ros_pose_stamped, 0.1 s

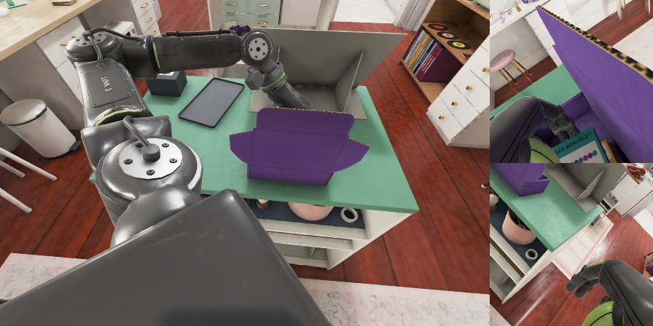R 498 -216 912, 0 -1 -100, 41 91 -1, 66, tips 15 6 124, 24 88 126, 6 87 125, -10 40 66, -22 39 60. L 355 328 842, -14 -13 -98, -71 70 1, 44, tips 15 -14 124, 23 -74 125, 7 -74 125, -10 -42 56, -22 -42 51. Base. Head 58 52. Camera 61 64 1230, 33 52 -79, 85 -53 0
right_pose: {position: {x: 0.4985, y: -0.2157, z: 0.9123}, orientation: {x: -0.207, y: -0.978, z: 0.005, w: 0.001}}
right_gripper: {position: 0.0662}
right_thumb: {thumb_x: 0.0149, thumb_y: 0.0062, thumb_z: 0.1244}
right_index: {index_x: 0.0237, index_y: 0.0875, index_z: 0.1258}
right_middle: {middle_x: 0.0062, middle_y: 0.0874, middle_z: 0.1255}
right_ring: {ring_x: -0.0097, ring_y: 0.0400, ring_z: 0.0661}
right_little: {little_x: -0.0215, little_y: 0.0387, little_z: 0.0599}
left_pose: {position: {x: 0.3554, y: 0.3277, z: 0.8415}, orientation: {x: 0.384, y: -0.919, z: 0.032, w: 0.088}}
left_gripper: {position: 0.0445}
left_thumb: {thumb_x: 0.0146, thumb_y: -0.0143, thumb_z: 0.1242}
left_index: {index_x: 0.0233, index_y: -0.0735, index_z: 0.1251}
left_middle: {middle_x: 0.0065, middle_y: -0.0739, middle_z: 0.1252}
left_ring: {ring_x: -0.0097, ring_y: -0.0421, ring_z: 0.0562}
left_little: {little_x: -0.0218, little_y: -0.0417, little_z: 0.0514}
base: {forward: 0.0000, left: 0.0000, turn_left: 0.000}
head: {pan: 1.012, tilt: 0.908}

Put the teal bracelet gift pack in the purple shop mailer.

right_pose: {position: {x: 0.4981, y: -0.2156, z: 0.9124}, orientation: {x: -0.207, y: -0.978, z: 0.005, w: 0.000}}
right_gripper: {position: 0.0658}
right_thumb: {thumb_x: 0.0150, thumb_y: 0.0056, thumb_z: 0.1243}
right_middle: {middle_x: 0.0060, middle_y: 0.0872, middle_z: 0.1252}
right_ring: {ring_x: -0.0098, ring_y: 0.0400, ring_z: 0.0659}
right_little: {little_x: -0.0211, little_y: 0.0392, little_z: 0.0595}
left_pose: {position: {x: 0.3554, y: 0.3274, z: 0.8393}, orientation: {x: 0.384, y: -0.919, z: 0.033, w: 0.082}}
left_gripper: {position: 0.0296}
left_thumb: {thumb_x: 0.0158, thumb_y: -0.0322, thumb_z: 0.1214}
left_index: {index_x: 0.0224, index_y: -0.0647, index_z: 0.1234}
left_middle: {middle_x: 0.0056, middle_y: -0.0643, middle_z: 0.1227}
left_ring: {ring_x: -0.0098, ring_y: -0.0422, ring_z: 0.0559}
left_little: {little_x: -0.0215, little_y: -0.0417, little_z: 0.0514}
base: {forward: -0.0001, left: 0.0000, turn_left: 0.000}
